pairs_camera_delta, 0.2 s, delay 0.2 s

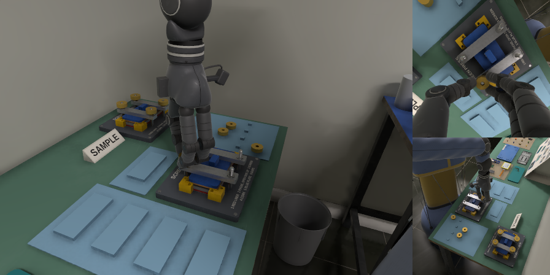R -40 28 522, -4 87 49, 47 45 -76, 17, tips 0 -20 176, 15 18 178, -15 19 178. Camera 1157, 4 -87 -50

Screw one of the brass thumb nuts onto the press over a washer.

position x=+1 y=+1 z=-1 rotation rx=-1.6 ry=+38.9 rz=+21.9 grip=-14 thumb thumb_x=+0 thumb_y=+11 thumb_z=-5 index index_x=+0 index_y=-8 index_z=-3 middle middle_x=+0 middle_y=-9 middle_z=-3
